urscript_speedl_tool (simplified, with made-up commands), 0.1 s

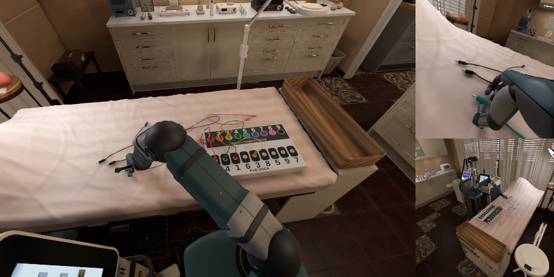R -396 792 481, -39 91 -15, -36 0 93, 15, tips 17 26 106, 17 69 108, 6 43 74. Base. Head -12 49. Camera 798, 0 75 66, 100 0 0

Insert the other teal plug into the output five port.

speedl(in_tool([-0.014, 0.001, 0.030, 0.00, 0.00, 0.00]), a=5)
rq_move(213)
set_thumb([0.000, 0.000, 0.000])
set_index([0.000, 0.000, 0.000])
set_middle([0.000, 0.000, 0.000])
set_base([0.000, 0.000, 0.00])
set_head([0.00, 0.00])
